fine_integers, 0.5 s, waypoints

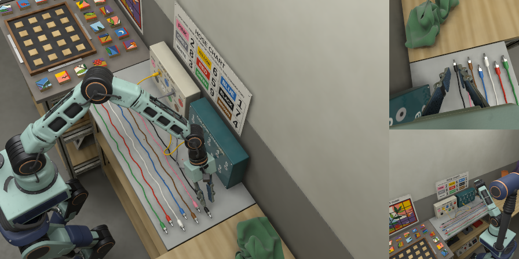R 495 -397 80, -3 -42 -91, -100 6 1, 24. Base. Camera -12 -875 1543, 37 42 -83, 81 -58 6
49488,-39738,7971,19125,-20334,4129,2363,0,0,0

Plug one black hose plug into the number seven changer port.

49430,-40620,2336,18849,-20576,4143,2363,-5,-2,-1
